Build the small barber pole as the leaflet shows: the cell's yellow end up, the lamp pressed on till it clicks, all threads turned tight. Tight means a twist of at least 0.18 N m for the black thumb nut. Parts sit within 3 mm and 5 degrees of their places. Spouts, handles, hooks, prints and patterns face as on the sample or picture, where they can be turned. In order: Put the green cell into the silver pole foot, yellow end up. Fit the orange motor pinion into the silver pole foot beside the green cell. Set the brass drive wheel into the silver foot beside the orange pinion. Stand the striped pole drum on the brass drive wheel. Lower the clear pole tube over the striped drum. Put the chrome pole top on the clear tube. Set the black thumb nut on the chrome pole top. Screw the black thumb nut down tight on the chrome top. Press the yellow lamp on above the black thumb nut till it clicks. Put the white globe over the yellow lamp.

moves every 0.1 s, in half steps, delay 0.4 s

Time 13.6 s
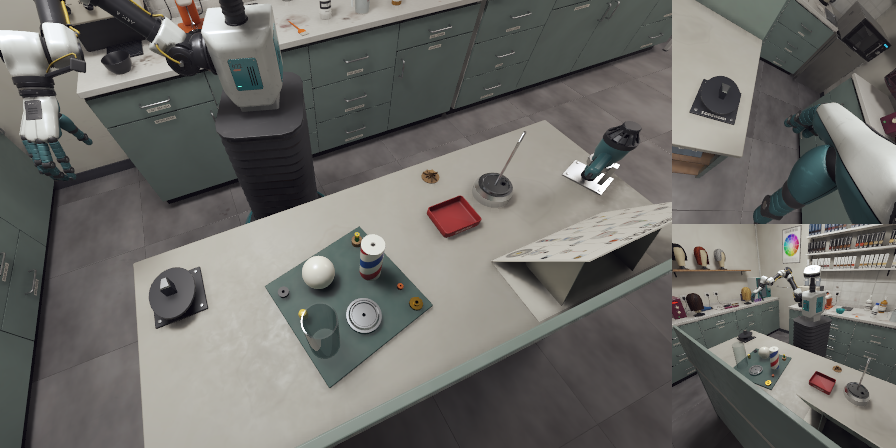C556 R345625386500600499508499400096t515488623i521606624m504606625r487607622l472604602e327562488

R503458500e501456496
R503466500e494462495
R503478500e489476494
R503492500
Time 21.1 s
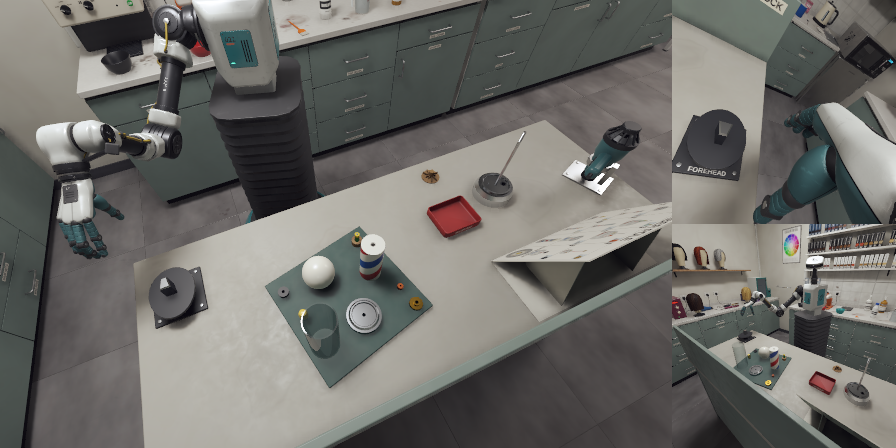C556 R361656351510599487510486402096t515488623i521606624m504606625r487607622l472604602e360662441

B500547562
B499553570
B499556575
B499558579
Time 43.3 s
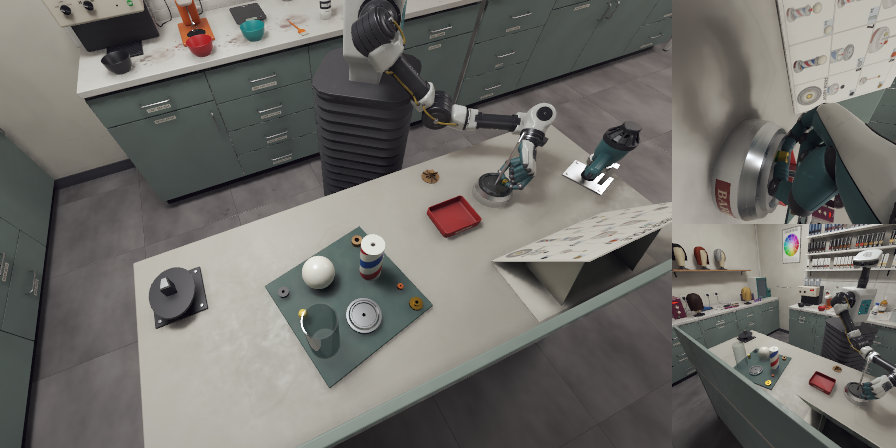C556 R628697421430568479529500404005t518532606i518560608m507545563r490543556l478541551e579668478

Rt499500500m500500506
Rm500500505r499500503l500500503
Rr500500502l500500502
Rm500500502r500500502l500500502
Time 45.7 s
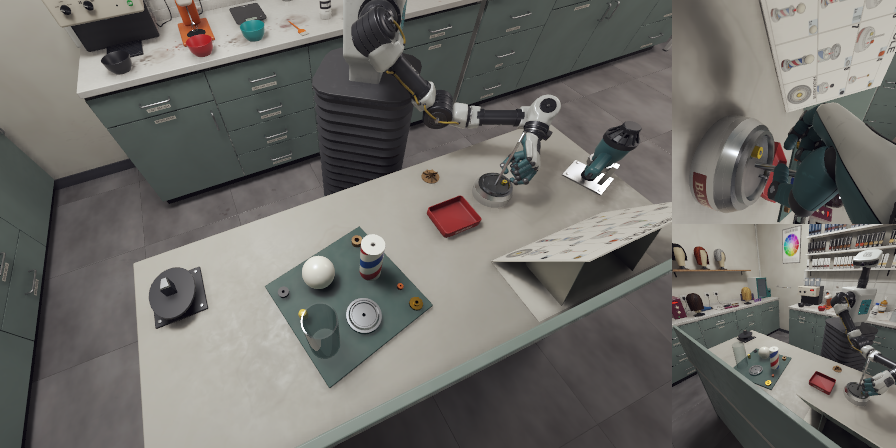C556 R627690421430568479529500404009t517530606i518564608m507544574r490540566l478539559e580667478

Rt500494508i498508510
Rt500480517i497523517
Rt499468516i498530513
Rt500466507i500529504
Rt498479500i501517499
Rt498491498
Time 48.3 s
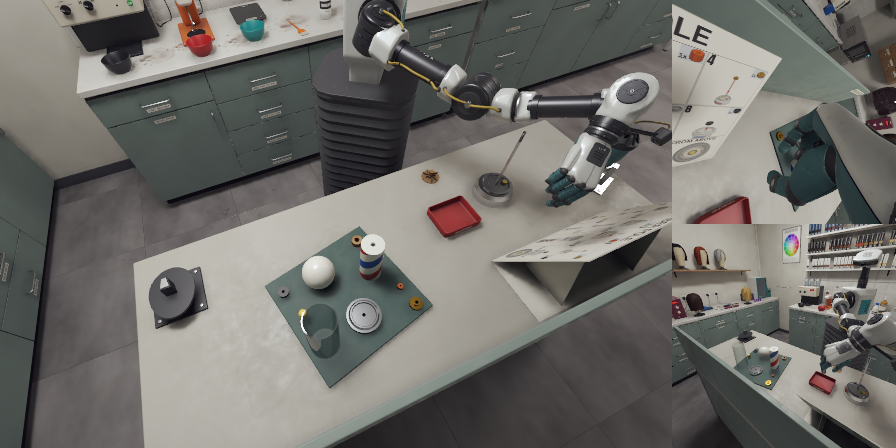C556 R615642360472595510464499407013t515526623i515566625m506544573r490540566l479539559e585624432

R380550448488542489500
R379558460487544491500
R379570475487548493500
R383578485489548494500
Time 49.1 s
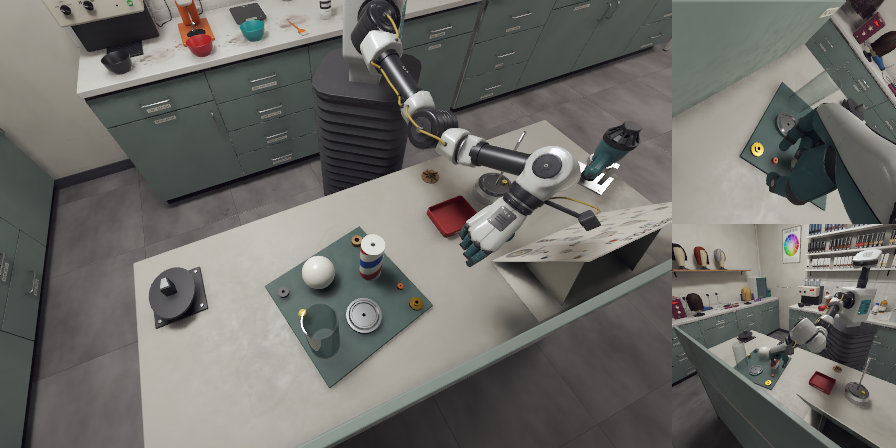C556 R570656331495600502418498443017t515524624i515569625m506544574r490541566l479539559e555634412

R435586530486550499500
R445584530486550499500
R464576528486546499500
R482562521487538502500
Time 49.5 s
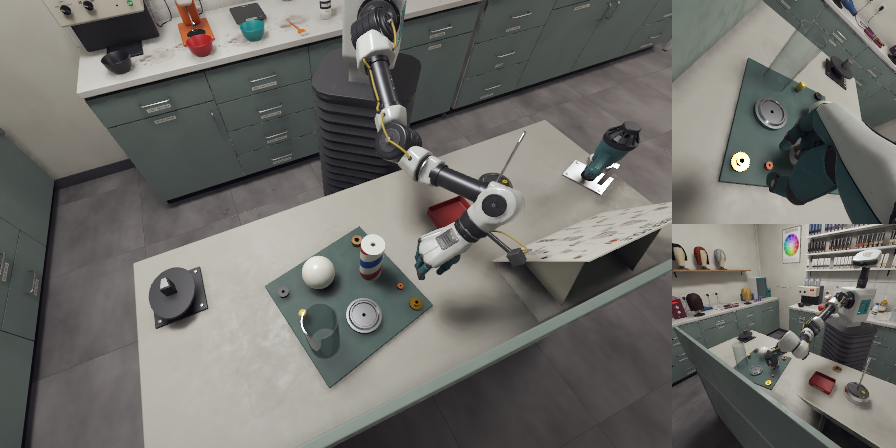C556 R550674331498600496404497474017t515524624i515569625m506544574r490541566l479539559e535642409

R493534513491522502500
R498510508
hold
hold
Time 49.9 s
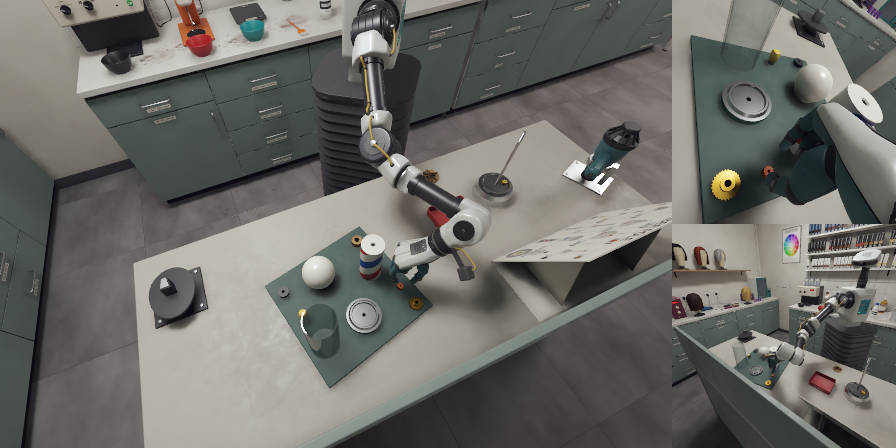C556 R539692335496599487400497508017t515524624i515569625m506544574r490541566l479539559e526647411

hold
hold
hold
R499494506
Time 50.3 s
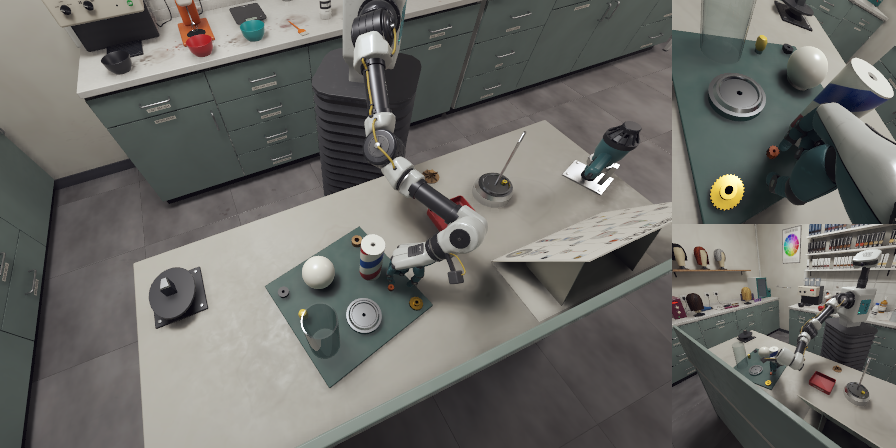C556 R538697337493598484402496518017t515524624i515569625m506544574r490541566l479539559e529649412

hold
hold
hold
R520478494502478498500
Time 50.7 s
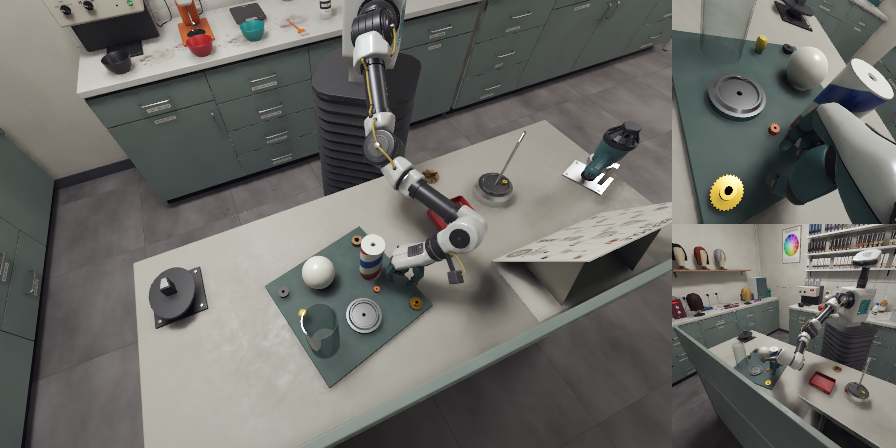C556 R538697336493598484402496518017t515524624i515569625m506544574r490541566l479539559e529649412

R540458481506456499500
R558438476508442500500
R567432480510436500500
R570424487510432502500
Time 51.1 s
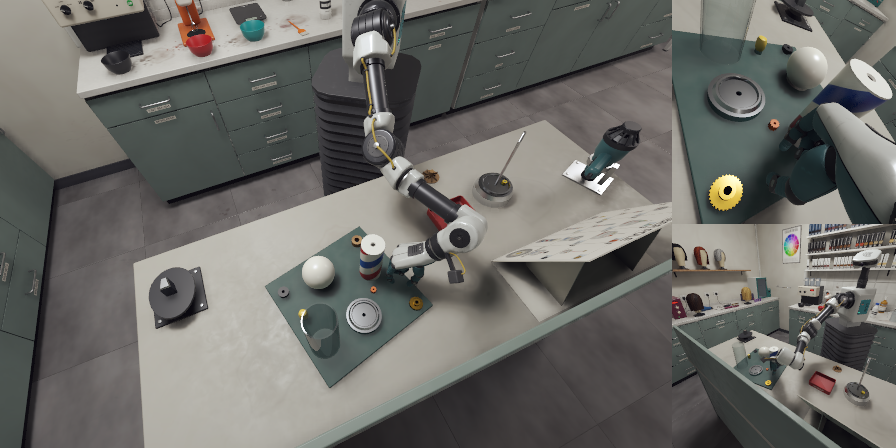C556 R538697337493598484402496518017t515524624i515569625m506544574r490541566l479539559e528649412

R571418491507432503500
R571414500506432503500
R572414508506432503500
R572412516504432503500
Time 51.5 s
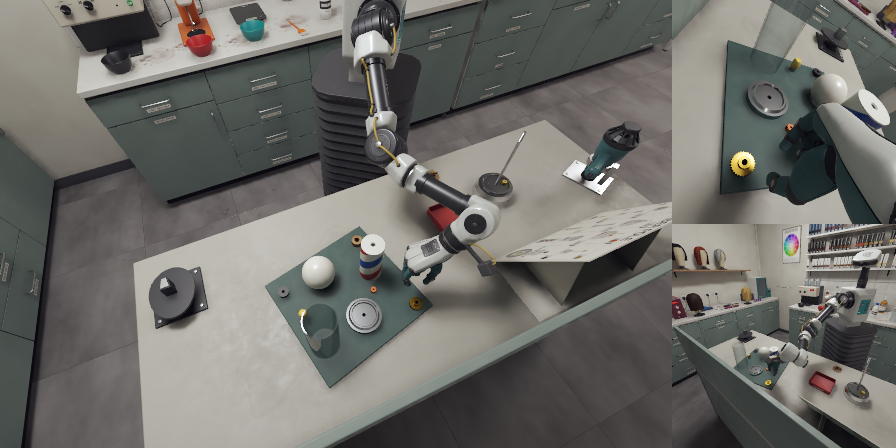C556 R548687332499599488402497482017t515524624i515569625m506544574r490541566l479539559e530647411

R575410521504430503500
R580412528502430502500
R584418530502432502500
R594428530500434502500
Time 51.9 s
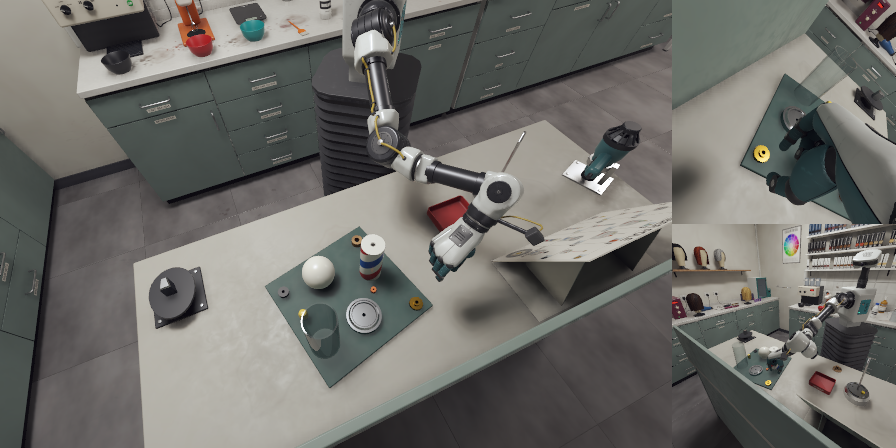C556 R563671331500600493421496438017t515524624i515569625m506544574r490541566l479539559e531645410

R597442527500438502500
R587464525500448502500
R564482518500462502500
R533494510500480500500
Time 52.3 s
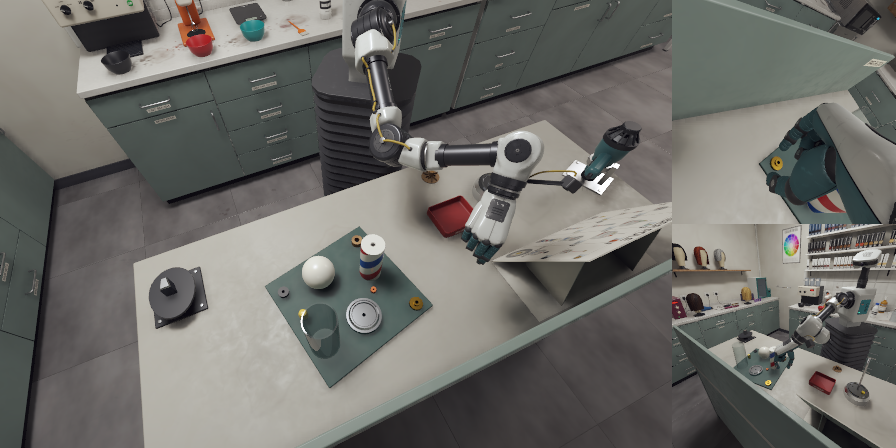C556 R579654336501600495459496409017t515524624i515569625m506544574r490541566l479539559e534642409

hold
hold
R498496502500500500500
hold
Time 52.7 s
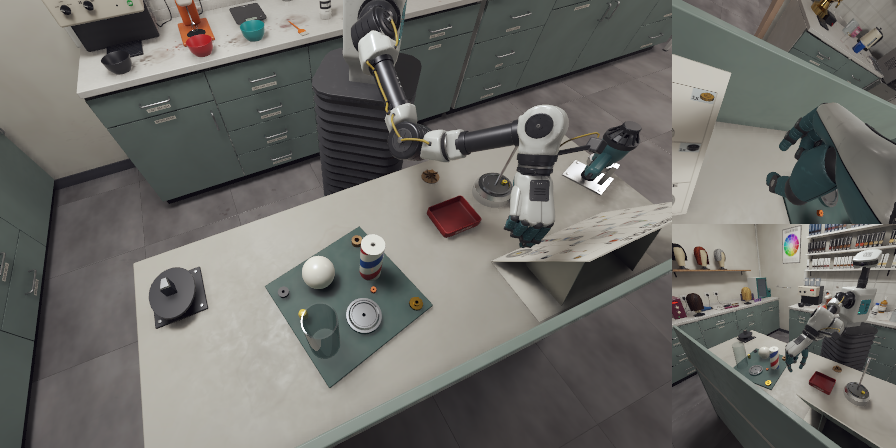C556 R597646340501600496495496400017t515524624i515569625m506544574r490541566l479539559e546642412

hold
hold
R497496504
hold
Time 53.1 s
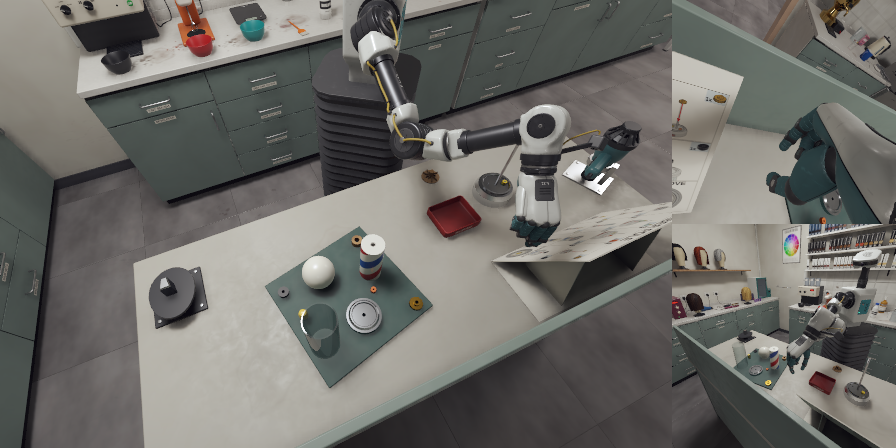C556 R598646341501600496498496400017t515524624i515569625m506544574r490541566l479539559e547642413

B496498499
B489495498
B481491496
B474487495
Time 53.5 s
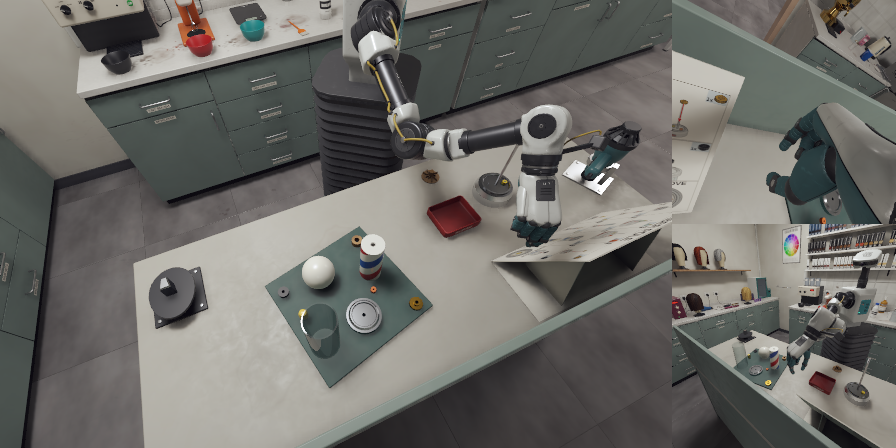C556 R598646341501600496498496400017t515524624i515569625m506544574r490541566l479539559e548642413

B467484494
B462482493
B458480492
B456479491
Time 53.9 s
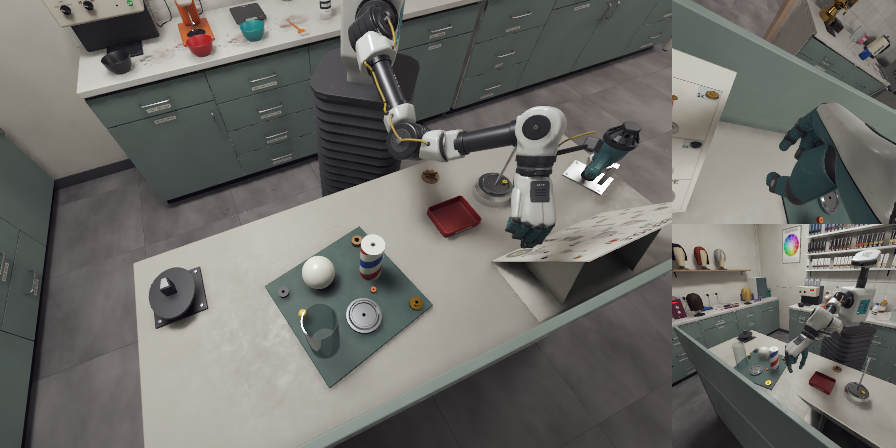C556 R594646340501600496498496400017t515524624i515569625m506544574r490541566l479539559e542642412

B454478491
B455478491
B458480491
B461482492
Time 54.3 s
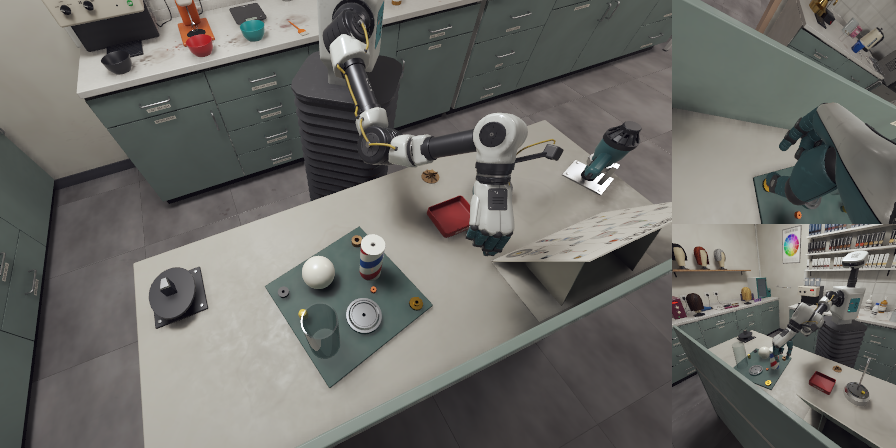C556 R572646335501600496495496400017t515524624i515569625m506544574r490541566l479539559e523642408

B465484493
B471486494
B479489495
B486493497
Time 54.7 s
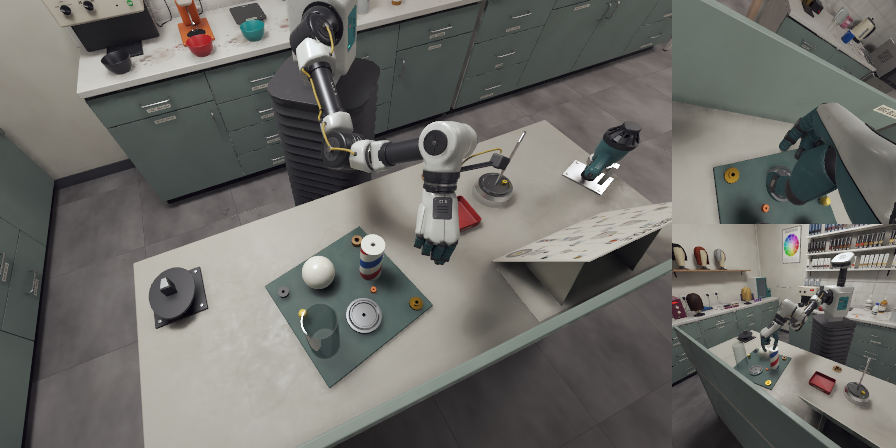C556 R546646330501600496493496400017t515524624i515569625m506544574r490541566l479539559e500642405

hold
hold
hold
hold
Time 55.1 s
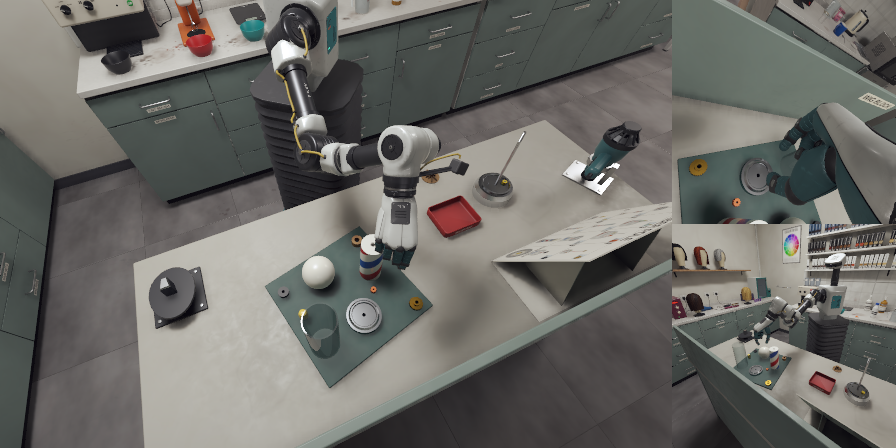C556 R529645328501600496491496400017t515524624i515569625m506544574r490541566l479539559e484642403

hold
hold
hold
hold
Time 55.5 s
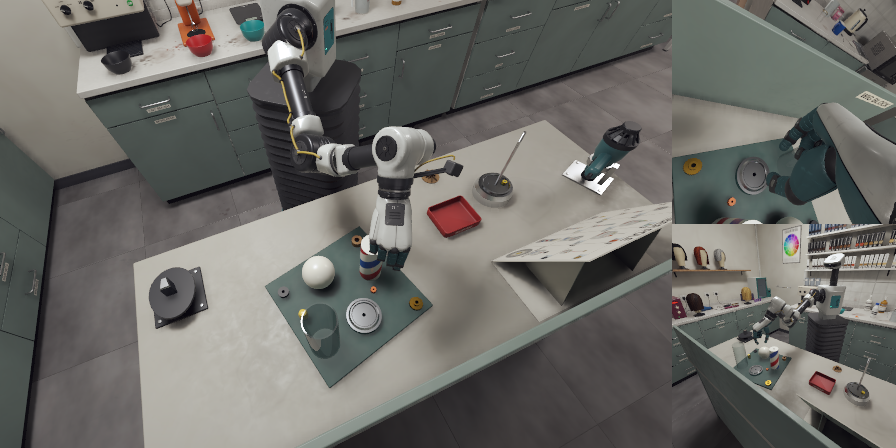C556 R528646328501600496491496400017t515524624i515569625m506544574r490541566l479539559e482642403

hold
R500496504 E501500
E514500
E535500
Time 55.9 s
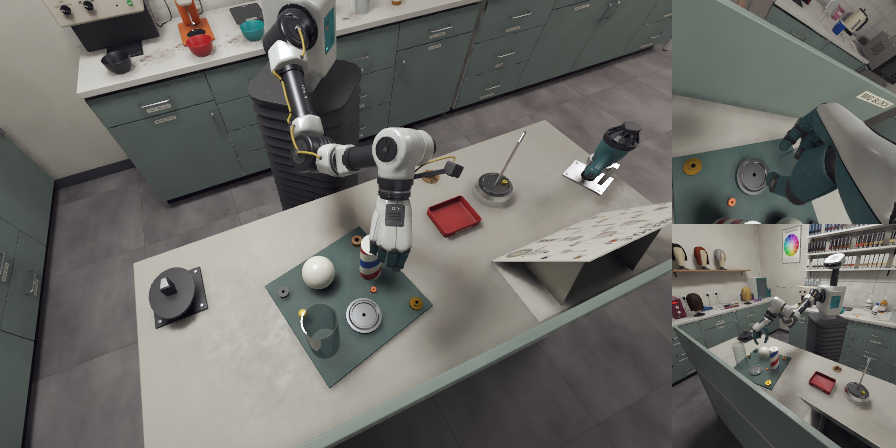C556 R527646327501600496491496400017t515524624i515569625m506544574r490541566l479539559e482642403

E553500
E553500
hold
hold
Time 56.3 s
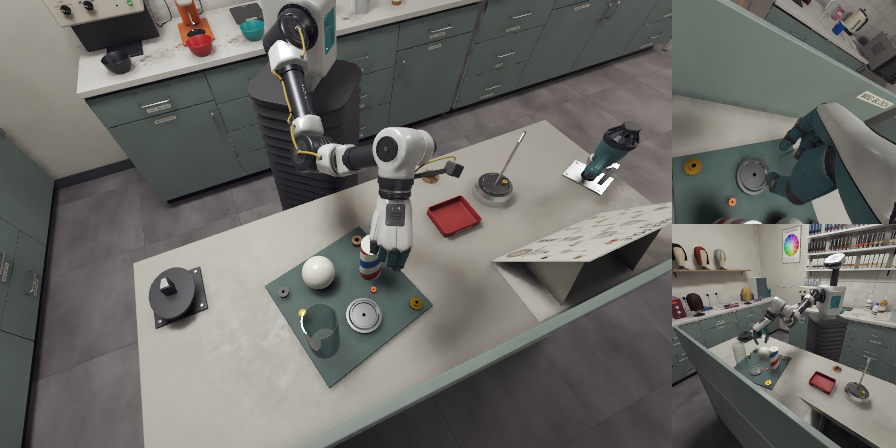C556 R528646328501600496491496400017t515524624i515569625m506544574r490541566l479539559e482642403

hold
hold
hold
hold
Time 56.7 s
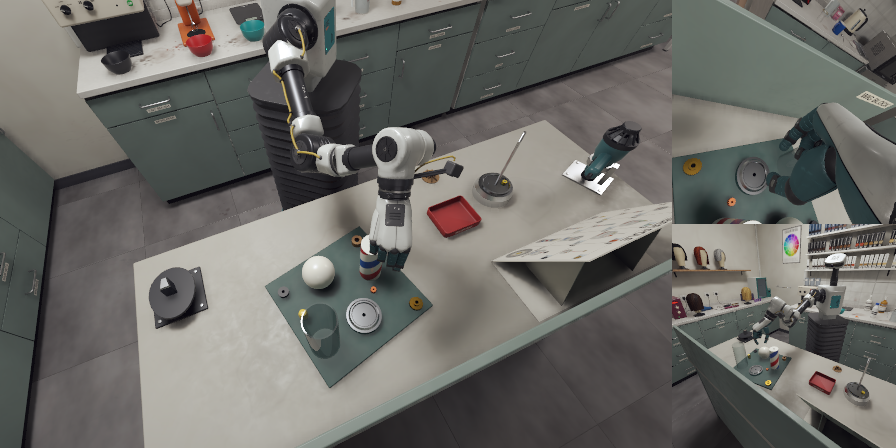C556 R527646328501600496491496400017t515524624i515569625m506544574r490541566l479539559e482642403

hold
R497462501500494500500
R494428498500484500500
R486400491499468502500
R481402482499452504500
R478422468499440502500
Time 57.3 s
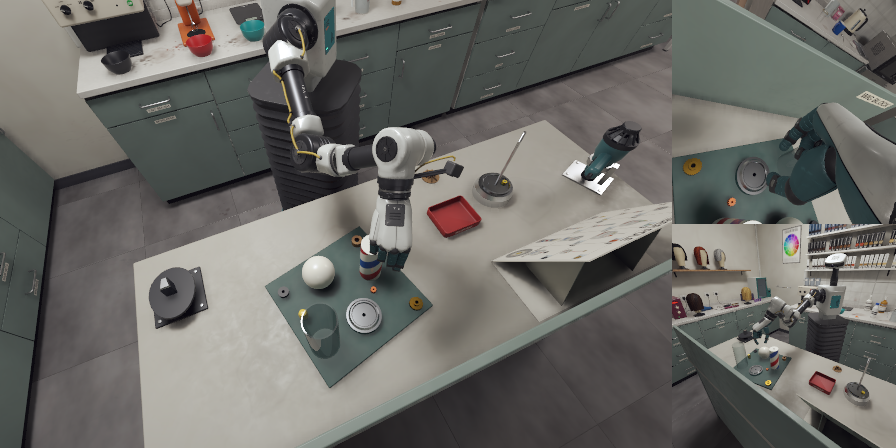C556 R527646328501600496491496400017t515524624i515569625m506544574r490541566l479539559e482642403

R477456458501434498500
R479496452503434492500
R483528453506434489500
R487560465507440488500
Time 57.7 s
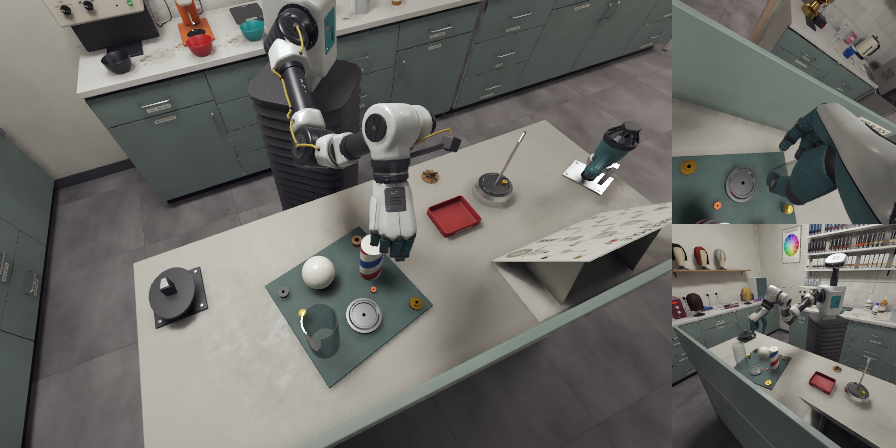C556 R526630325500600496512496401017t515524624i515569625m506544574r490541566l479539559e483633400

R489584479509442486500
R487608500510446489500
R489622517510446491500
R490630534507452494500
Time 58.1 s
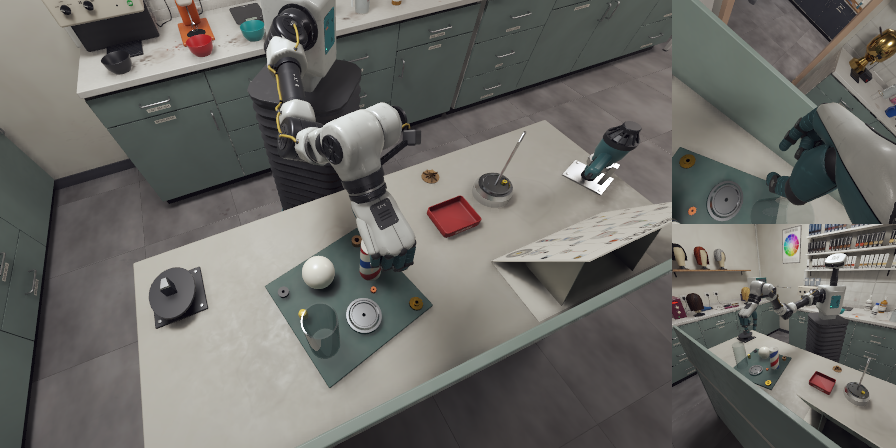C556 R522627316504600500554497416017t515524624i515569625m506544574r490541566l479539559e476624396

R490630545504456495500
R491628554503462499500
R494626557503466499500
R500626559501472498500
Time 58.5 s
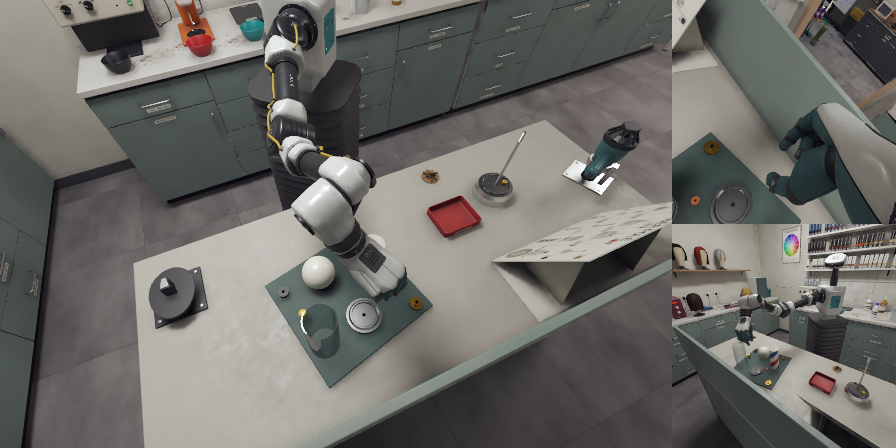C556 R520648314510599510582497443017t515524624i515569625m506544574r490541566l479539559e470623395

R501618556501478498500
R503592544500486500500
R504564531
R502532518500498500500
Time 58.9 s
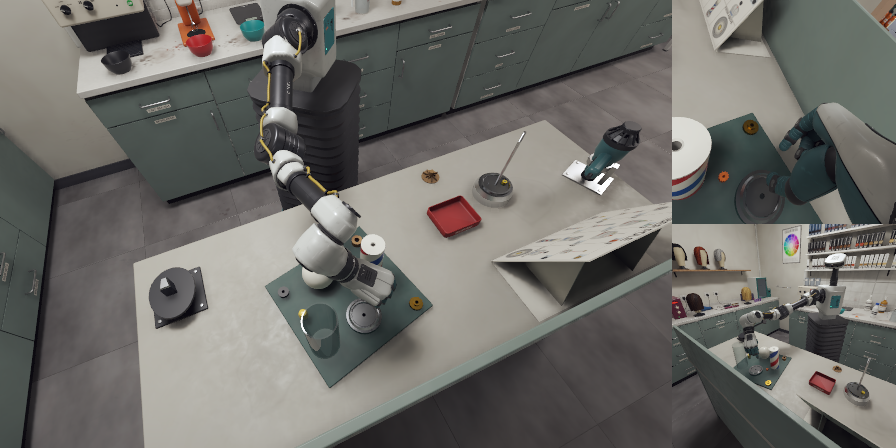C556 R519675323508599515595497468017t515524624i515569625m506544574r490541566l479539559e462631396

R500510511
hold
hold
hold
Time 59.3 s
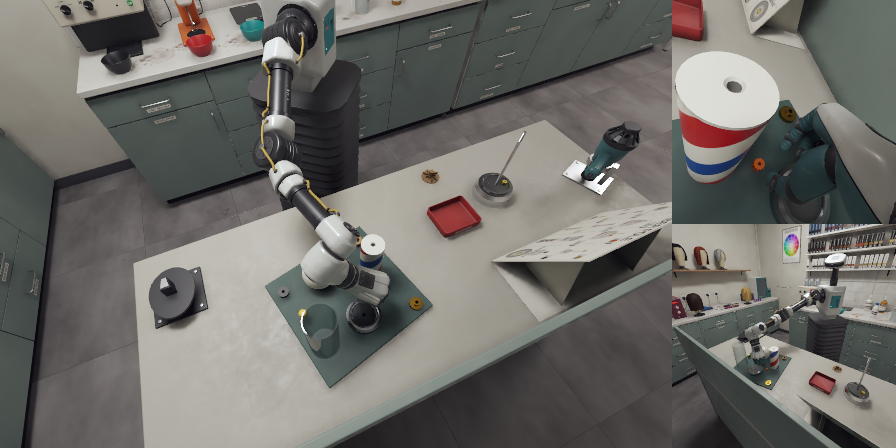C556 R519695331507598516598497479017t515524624i515569625m506544574r490541566l479539559e460639399

R499508508
R500522513
R500530517
R501524515
R502512511
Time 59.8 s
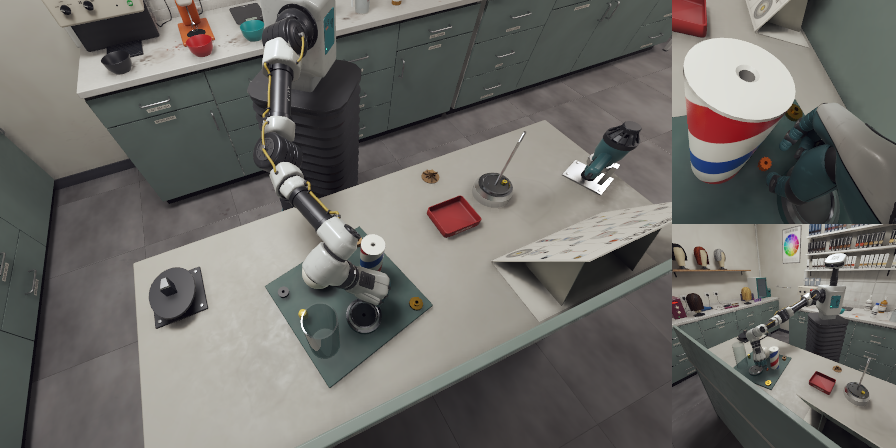C556 R519697332507598516598497479017t515524624i515569625m506544574r490541566l479539559e460640400

hold
hold
hold
Rt500511500i501490500
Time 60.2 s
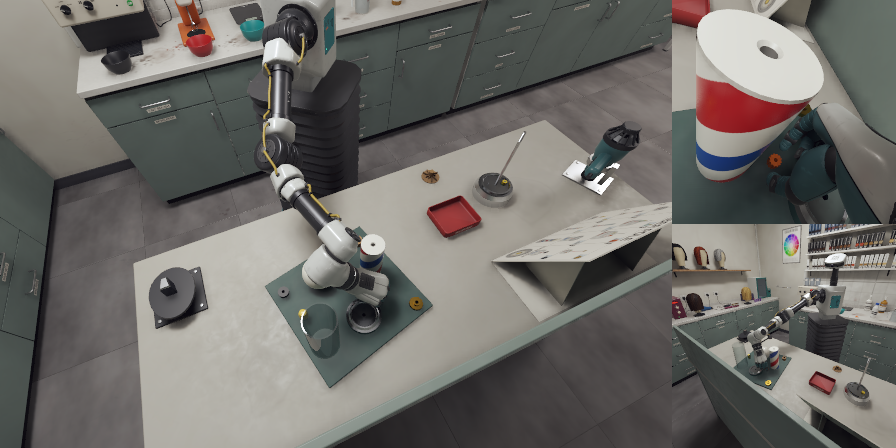C556 R520703334507598516598497479017t515524624i515569625m506544574r490541566l479539559e460642401

Rt500505499i500495499m500500499r500500499
Rt500504500i500496500m499500500r500499500
Rt500503500i500495500m499500500
Rt500502500i500496500m500500501
Rt500504500i501494500
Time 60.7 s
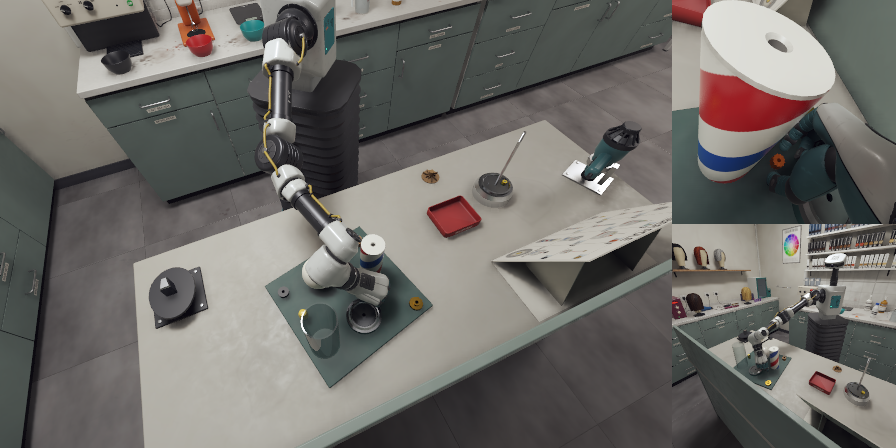C556 R520704334507598516598497479014t515527624i515567626m506544574r490541566l479539559e460643401

Rt500504500i501495500
Rt500503499i500497499m500500499
Rt501509497i501491496m500500497r500501498l500500498
Rt502515494i503485493r500500497
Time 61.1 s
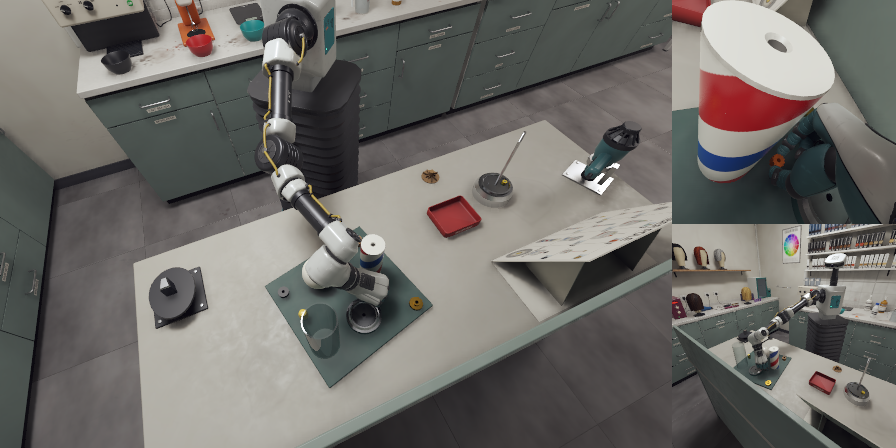C556 R520704334507598516598497479005t515532624i516560626m506544574r490540566l479539559e460643401

Rt502516494i503485494m500500497r500500497l500500497
Rt501516494i502485494m500500497r500500497
Rt502516495m500500497r500500497l501500498
Rm500500497r500500497l501501498
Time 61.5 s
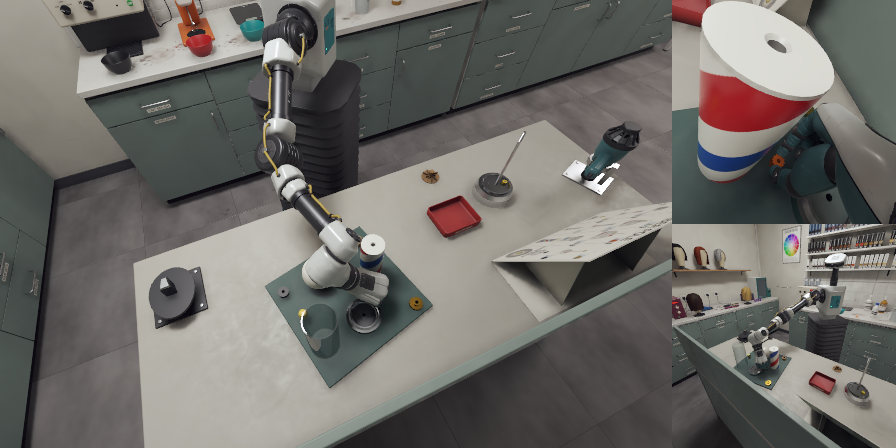C556 R520703334507598516598497479003t515533624i516558625m506544574r490540566l479539559e460643401

Rm500500497r500500497l500501498
hold
Rm500500497r500501497l500500498
R499478504
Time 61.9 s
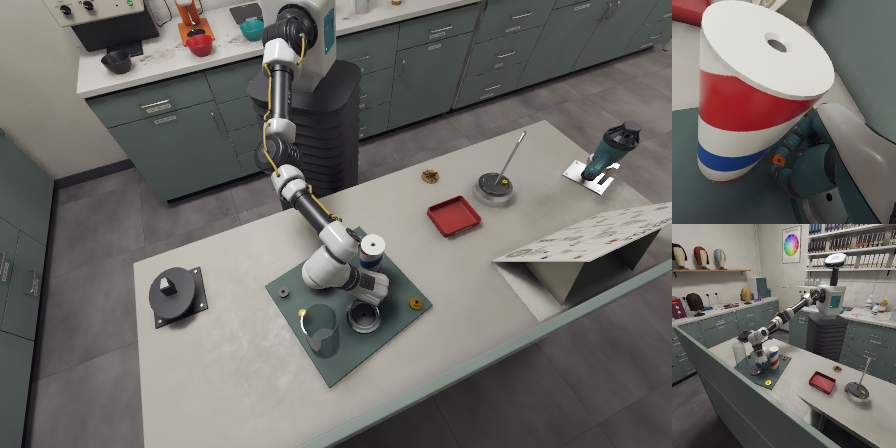C556 R520704334507598516598497479001t515534624i516557625m506544570r490540562l479540556e460643401

R499446502499502502500m500500497l500501498
R504410495499508502500r499501499
R512384485500514500500
R528370476501522498500m500501499r499501499
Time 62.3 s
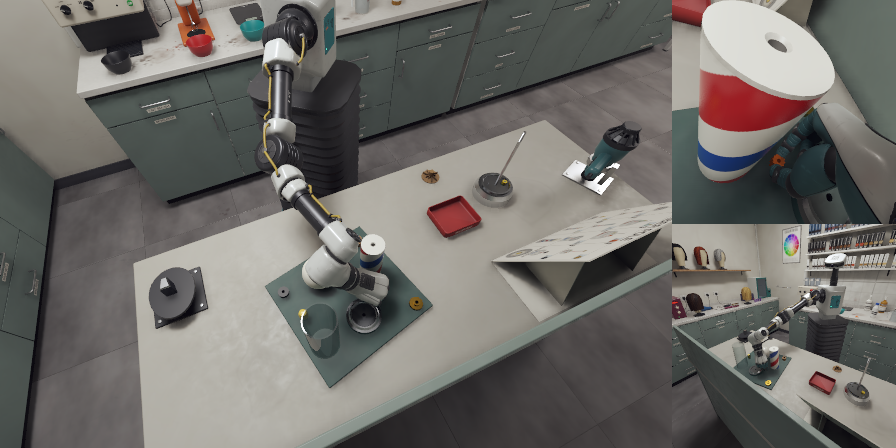C556 R520703334507598516598497479002t515534624i516557625m506544566r491540558l479541553e460643401

R550374474501528498500
R575392487500532500500
R595416507500534500500
R607436533497534501500
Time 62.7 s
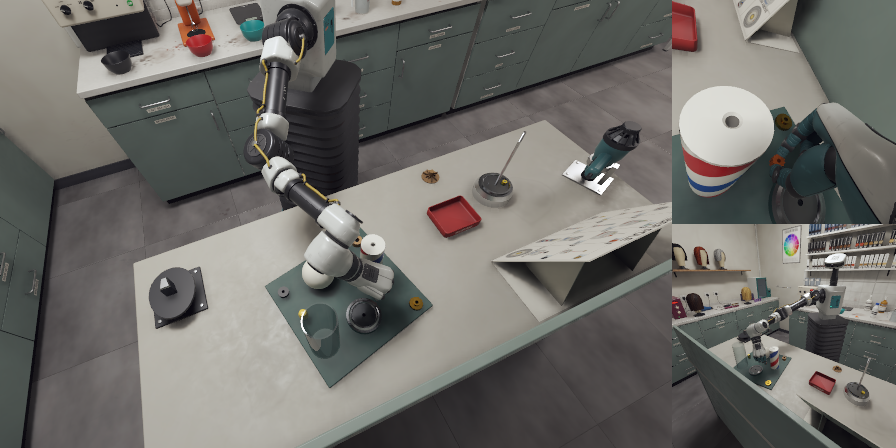C556 R522685331507599516596497473002t515534624i516557625m506544564r490541557l478542551e455637399

R612454556497534501500
R609470574497530501500
R609480587498528499500
R605488596498526499500
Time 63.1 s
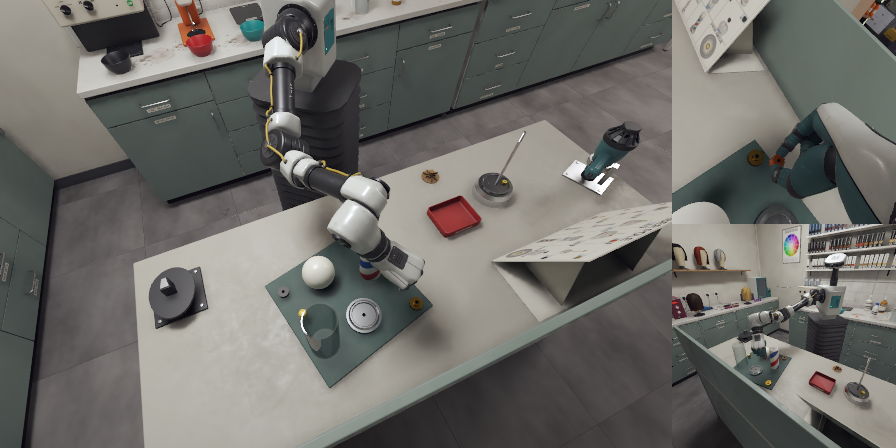C556 R538666329511598514588497452002t515534624i516557625m506545563r490542556l478542551e465635398

R601494601499524502500
R596496605499522502500
R592500608499520502500
R587504611497520501500
